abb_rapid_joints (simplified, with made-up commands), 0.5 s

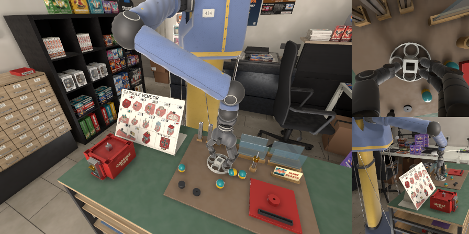R joints 79 20 -113 93 -63 -12 112, 695 -21 51, 0 1 -100, 64 77 1, 48, tips 0 -36 176, 15 34 178, -15 34 178. Torso joints 921. Base. Camera 1244 -208 650, -84 -4 -55, -3 100 -2
MoveAbsJ [78.6,19.6,-113.4,92.9,-62.9,-12.4,112.1], v10, fine, tool0;
g_MoveTo 47.7;
Set_thumb [0.0,-36.1,176.4];
Set_index [15.2,33.9,177.9];
Set_middle [-15.2,34.4,177.8];
Set_torso [921.2];
Set_base [0.0,0.0,0.0];

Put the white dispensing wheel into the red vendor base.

MoveAbsJ [78.1,19.5,-113.5,92.4,-62.4,-12.8,111.6], v20, fine, tool0;
g_MoveTo 34.7;
Set_thumb [0.0,-27.8,176.4];
Set_index [15.2,27.7,177.9];
Set_middle [-15.2,27.4,177.8];
